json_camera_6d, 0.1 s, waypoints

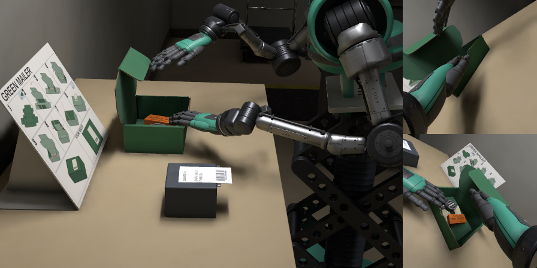R -47 -157 1713, -22 94 25, -79 -3 -61, 28, tips 55 104 74, 27 144 97, 4 151 105, -17 144 98, -40 123 85. L -3 30 1622, -30 72 63, 63 65 -44, 31, tips 55 -104 74, 27 -146 93, 4 -153 102, -18 -145 97, -40 -123 85. Base. Camera 1446, 2 -92 -39
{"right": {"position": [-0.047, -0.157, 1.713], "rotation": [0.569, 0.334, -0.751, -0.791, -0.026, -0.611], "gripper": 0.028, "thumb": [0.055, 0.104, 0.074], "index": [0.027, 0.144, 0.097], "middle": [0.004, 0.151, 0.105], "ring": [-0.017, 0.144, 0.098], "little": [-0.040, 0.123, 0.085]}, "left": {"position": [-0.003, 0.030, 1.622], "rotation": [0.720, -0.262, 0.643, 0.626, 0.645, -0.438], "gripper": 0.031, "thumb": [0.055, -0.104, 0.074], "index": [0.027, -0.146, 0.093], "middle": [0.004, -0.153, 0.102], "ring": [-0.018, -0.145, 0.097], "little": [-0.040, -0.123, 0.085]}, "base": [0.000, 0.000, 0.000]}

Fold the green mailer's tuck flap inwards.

{"right": {"position": [-0.021, -0.160, 1.727], "rotation": [0.574, 0.322, -0.753, -0.791, -0.019, -0.611], "gripper": 0.028, "thumb": [0.055, 0.104, 0.074], "index": [0.026, 0.143, 0.096], "middle": [0.004, 0.153, 0.103], "ring": [-0.018, 0.143, 0.099], "little": [-0.040, 0.122, 0.085]}, "left": {"position": [-0.001, 0.041, 1.624], "rotation": [0.729, -0.253, 0.636, 0.630, 0.613, -0.477], "gripper": 0.016, "thumb": [0.056, -0.104, 0.075], "index": [0.029, -0.127, 0.112], "middle": [0.004, -0.153, 0.101], "ring": [-0.018, -0.145, 0.097], "little": [-0.040, -0.123, 0.084]}, "base": [0.000, 0.000, 0.000]}
